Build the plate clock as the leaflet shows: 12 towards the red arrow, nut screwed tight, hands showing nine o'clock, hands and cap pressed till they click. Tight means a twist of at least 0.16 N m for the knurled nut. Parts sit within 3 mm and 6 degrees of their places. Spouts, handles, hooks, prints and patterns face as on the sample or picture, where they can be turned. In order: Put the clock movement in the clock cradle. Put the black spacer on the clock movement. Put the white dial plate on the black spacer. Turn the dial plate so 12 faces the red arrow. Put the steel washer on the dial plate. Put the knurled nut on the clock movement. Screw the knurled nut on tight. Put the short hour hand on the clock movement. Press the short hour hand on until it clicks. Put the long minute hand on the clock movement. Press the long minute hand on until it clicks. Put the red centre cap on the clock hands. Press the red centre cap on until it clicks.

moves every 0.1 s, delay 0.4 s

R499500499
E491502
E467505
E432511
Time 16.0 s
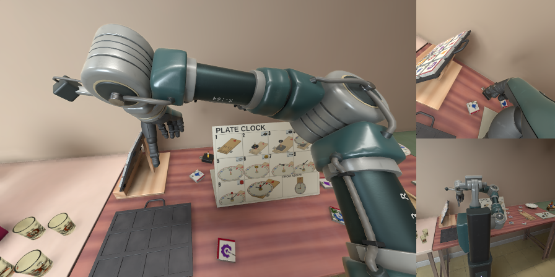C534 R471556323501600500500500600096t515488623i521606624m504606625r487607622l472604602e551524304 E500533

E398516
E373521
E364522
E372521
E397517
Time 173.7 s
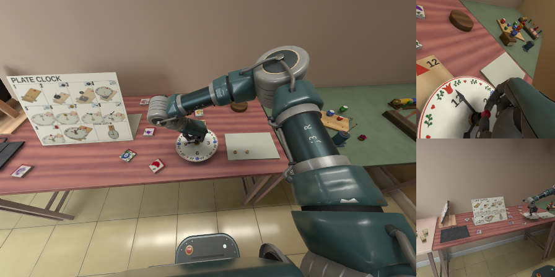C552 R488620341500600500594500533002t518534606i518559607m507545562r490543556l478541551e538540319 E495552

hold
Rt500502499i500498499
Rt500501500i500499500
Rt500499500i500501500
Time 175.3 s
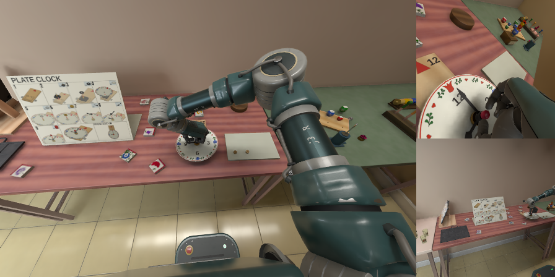C552 R488620341500600500594500533010t518529606i518564608m507544571r490540562l478539556e538540319 E495552

Rt500503500i500497500r500499501l501499502
Rt500505500i501495500
hold
Ri501495500
Ri500495500
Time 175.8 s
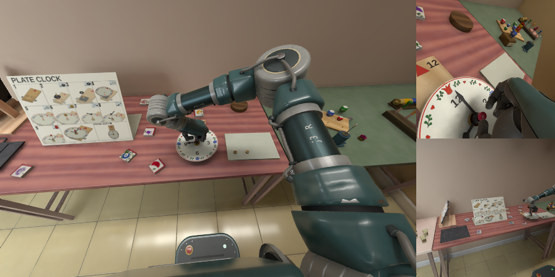C552 R488619341500600500594500533010t518529607i518565608m507544574r490541565l479540558e538539319 E495552

Rt500501500i500495500
Rt499502500i500495500
Rt500503500i501495500
Rt500503500
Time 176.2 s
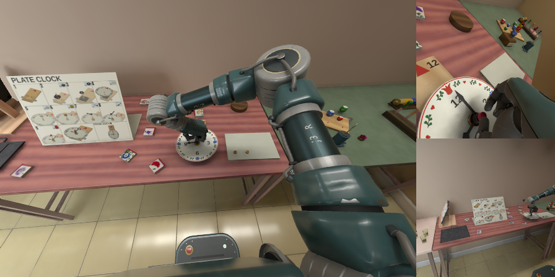C552 R488619341500600500594500533002t518534607i519559608m507544574r490540566l479539560e538539319 E495552

Rt500503500
Rt500504500
R499504499t500504500i500499500
R499508499t500505500
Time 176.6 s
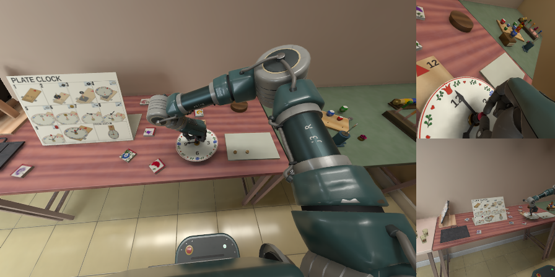C552 R488619341500600500594500533000t517536607i519553608m507544574r490540566l479539560e538539319 E495552

R500511498t501506496i501494496m500500499r500500499l500500499
R500515499t503514490i503486490m500500497r500500497l500500498
R500518499t504522484i505479484l501500497
R500520499t505523484i505479485m500500497r500500497
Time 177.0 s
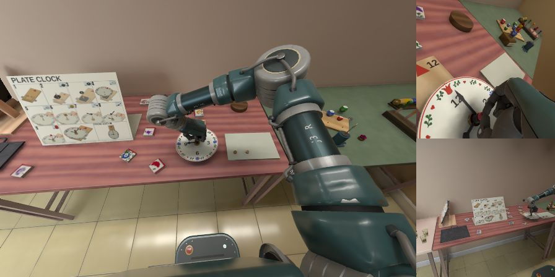C552 R488619341500600500594500533000t517540607i519552608m507544574r490540566l479539560e537540319 E495552

R500520498t504523486m500500497r500500497l501501497
Rm500500497r500500497
Ri504479487m500500497r500500497l500500498
Rm500500497r500500497l500500498
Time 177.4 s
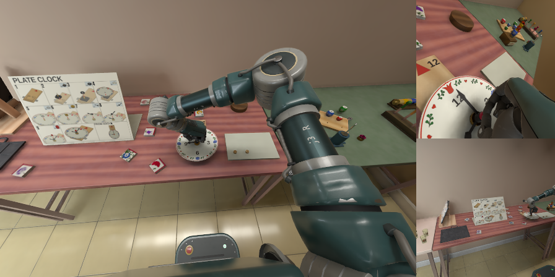C552 R488621342500600501595499533000t517540603i520551604m507544571r490540563l479539557e537541320 E495552

Rm500500497l500500498
R500515499m500500497r500501497l500501498
R500507499i504479487m500500497l500501498
R500498499t504520489i504482489m500500499r500501499l500500499
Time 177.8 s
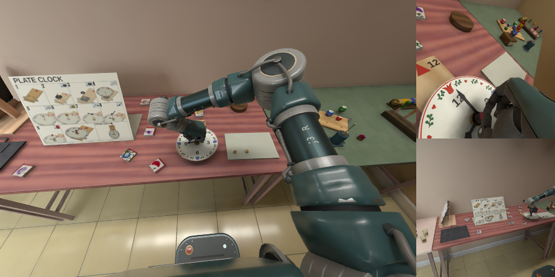C552 R488621343500600502595499533000t517540603i520551604m507544568r490540560l479539555e537541321 E495552

R500489498t502508497i501495496m500499504r500500503l500500502
R500482498t500493500i498512500m499501507r499501505l500499505
R499478497t500487500i497517501m499500508r500499507
R499483498i498516502r500499505
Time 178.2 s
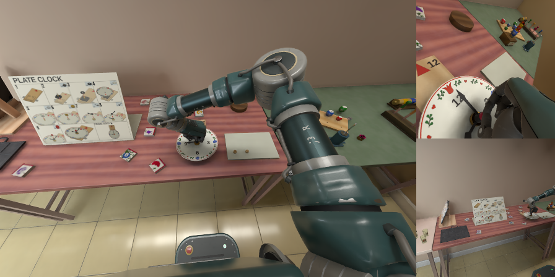C552 R488620342500600501594500533000t517540605i520550606m507544564r490541557l479540552e537540320 E495552

R499491499t500490502m500499504l500500502
Rt500496501m500500502r500500502
Rl500500502
hold
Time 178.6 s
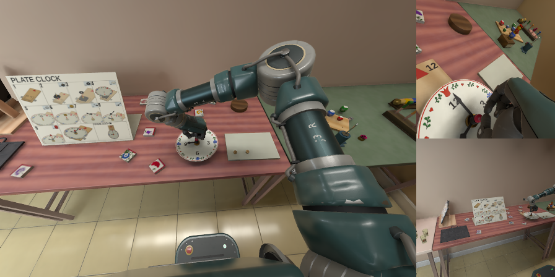C552 R488613341500600500594500533005t517533605i518562607m506544572r490541563l478539556e539536318 E495552

R499499498t499497500i499503500
R500490495t499491501i499508500l501500501
R500478491t498491501i498509500
R501465486t499493500i499506500e504471492
R500458483e502461487
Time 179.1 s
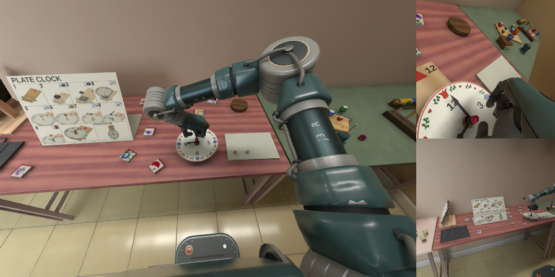C552 R488612341500600500594500533014t517527606i518568608m506544574r490540566l478539559e539536318 E495552

R500455482e502459485
R500458483e501462483
R500466487e502470486
R500476490e502482490
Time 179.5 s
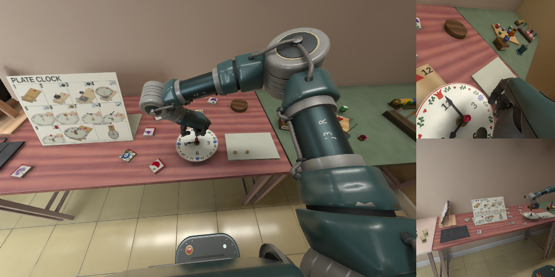C552 R488602337500600500594500533028t516517607i516577608m506544574r490540566l479539559e540526315 E495552

R499487495e502493496
R499495498
hold
hold
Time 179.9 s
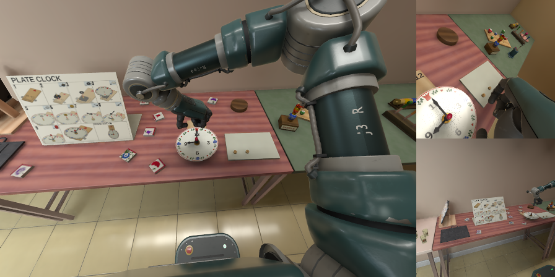C552 R489587332500600500594500533028t516517607i516577608m506544574r490540566l479539559e541513310 E495552

hold
hold
hold
hold
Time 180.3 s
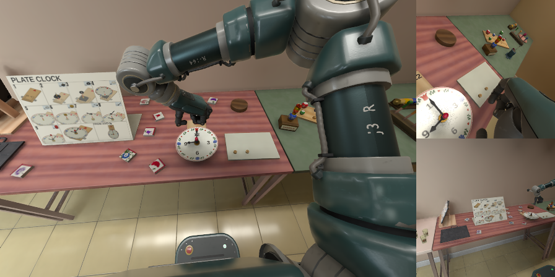C552 R489584331500600500594500533028t516517607i516577608m506544574r490540566l479539559e541512309 E495552

hold
hold
hold
hold
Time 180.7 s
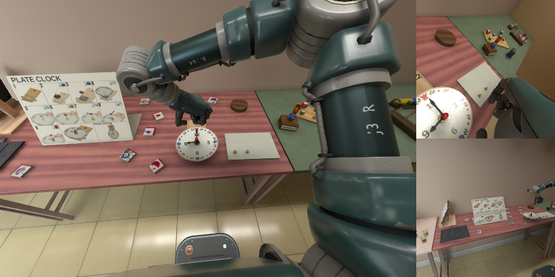C552 R489585331500600500594500533028t516517607i516577608m506544574r490540566l479539559e541513309 E495552

hold
hold
hold
hold
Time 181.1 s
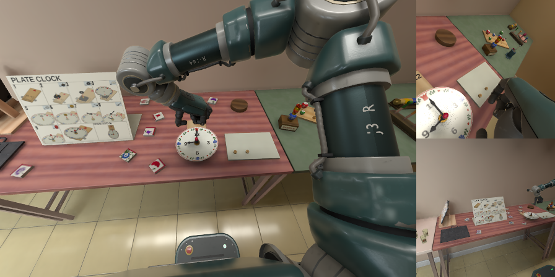C552 R489585331500600500594500533028t516517607i516577608m506544574r490540566l479539559e541513309 E495552

done
